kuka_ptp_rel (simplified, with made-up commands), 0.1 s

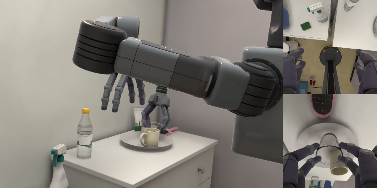R joints 75 58 -82 43 -75 87 -20, 690 -511 86, -2 31 -95, -100 -5 0, 58, tips 22 -40 175, 22 37 176, -22 35 175, -22 -37 175. L joints 104 37 -90 97 -77 97 -29, 534 32 305, 0 0 -100, 0 -100 0, 151, tips 22 88 176, 22 -88 176, -22 -88 176, -22 88 176. Torso joints 779. Camera -120 1051 544, 49 -85 -16, -86 -51 6

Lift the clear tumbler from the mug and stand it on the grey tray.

R: PTP_REL {A1 -0.19, A2 -0.03, A3 0.00, A4 0.00, A5 0.05, A6 -0.19, A7 -0.04}
R: GRIP(43.2)
L: PTP_REL {A1 0.01, A2 0.03, A3 0.01, A4 0.05, A5 0.00, A6 0.00, A7 0.02}
